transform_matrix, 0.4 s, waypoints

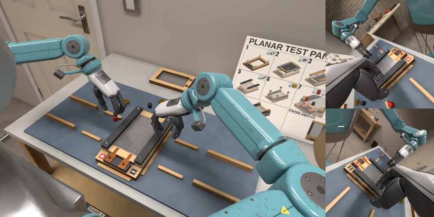R 477 -111 105, 0 1 -100, -2 100 1, 34, tips 15 23 125, 22 71 126, 4 71 126. L 478 101 104, 0 0 -100, 4 100 0, 32, tips 15 -23 124, 22 -70 125, 4 -71 125. Base. Camera 64 -313 614, 66 35 -67, 47 -88 0
right matrix: -1.000 -0.022 0.002 0.477 -0.022 1.000 0.014 -0.111 -0.002 0.014 -1.000 0.105; gripper: 0.034; thumb: 0.015 0.023 0.125; index: 0.022 0.071 0.126; middle: 0.004 0.071 0.126
left matrix: -0.999 0.042 -0.002 0.478 0.042 0.999 -0.003 0.101 0.002 -0.003 -1.000 0.104; gripper: 0.032; thumb: 0.015 -0.023 0.124; index: 0.022 -0.070 0.125; middle: 0.004 -0.071 0.125
base: 0.000 0.000 0.000

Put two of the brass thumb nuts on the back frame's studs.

right matrix: -1.000 -0.023 -0.001 0.477 -0.023 1.000 0.012 -0.118 0.000 0.012 -1.000 0.106; gripper: 0.033
left matrix: -0.999 0.043 -0.006 0.478 0.043 0.999 -0.002 0.108 0.006 -0.002 -1.000 0.105; gripper: 0.033; index: 0.022 -0.071 0.125; middle: 0.004 -0.070 0.125
